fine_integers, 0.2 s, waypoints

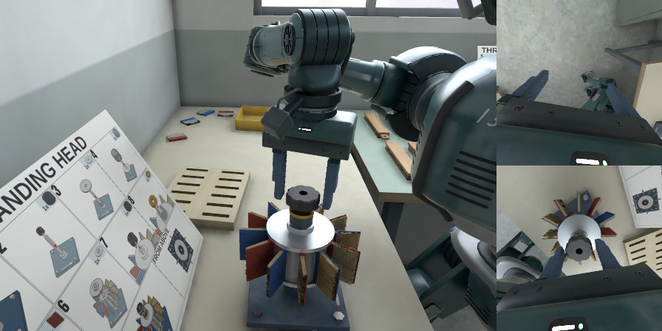R 343 15 188, 0 -1 -100, 88 -48 0, 58. L -4 561 175, -1 0 -100, 84 -54 -1, 110. Base. Camera 472 428 449, -11 -88 -45, -99 12 0
34264,1512,18774,26953,16027,-81,5781,-361,56107,17480,-27485,-15055,98,11000,0,0,0

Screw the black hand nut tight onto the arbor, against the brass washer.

34258,1526,18800,26458,16831,-48,3553,-343,56127,17481,-27487,-15052,95,11000,-9,0,0
